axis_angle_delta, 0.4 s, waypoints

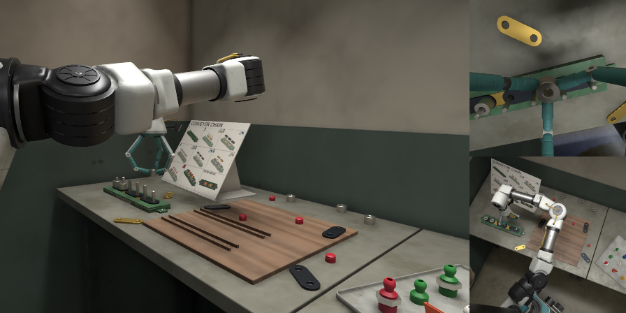R 521 -386 72, -1 0 -100, -92 40 1, 23, tips 0 -18 166, 16 9 167, -16 9 167. Base. Camera -530 -242 285, 92 -37 -13, -37 -93 2

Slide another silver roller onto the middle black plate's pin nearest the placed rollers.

position: 6.6 6.6 -1.2; rotation: 0.05 -0.02 1.00 13.9; gripper: 0.9; thumb: 0.0 0.5 -0.3; index: -0.7 -0.4 -0.3; middle: 0.7 -0.4 -0.4
base: 0.0 0.0 0.0
